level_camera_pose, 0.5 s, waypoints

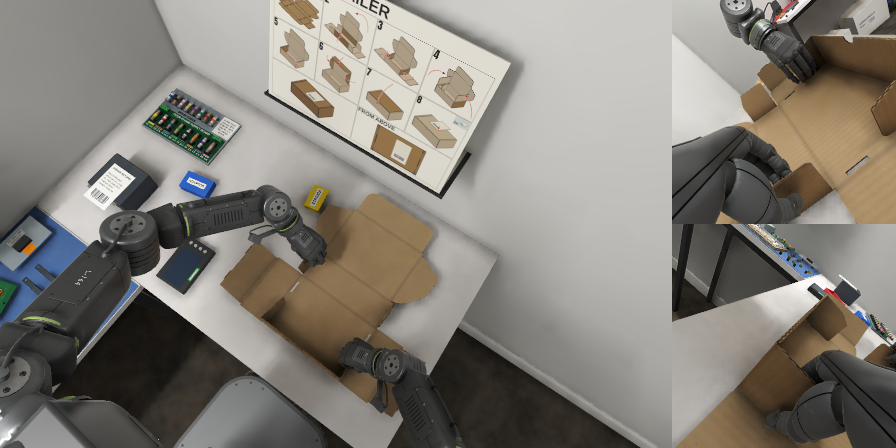R 36 1097 78, -5 100 -8, -86 0 51, 0, tips 14 34 105, 19 44 105, 3 43 104, -11 41 102, -23 41 92. L -72 1051 326, -2 100 -3, -81 0 58, 11, tips 14 -29 102, 17 -51 104, 4 -55 104, -11 -54 102, -24 -55 92. Base. Camera 1112, 0 93 37, 100 0 0
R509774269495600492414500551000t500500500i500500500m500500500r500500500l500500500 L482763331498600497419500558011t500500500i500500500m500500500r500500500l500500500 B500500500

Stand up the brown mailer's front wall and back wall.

R509777269495600492414500551000t503533481i497486493m501490495r501496498 L482764332498600497419500559005t499499502i500505501m500508501r500510500l501510500
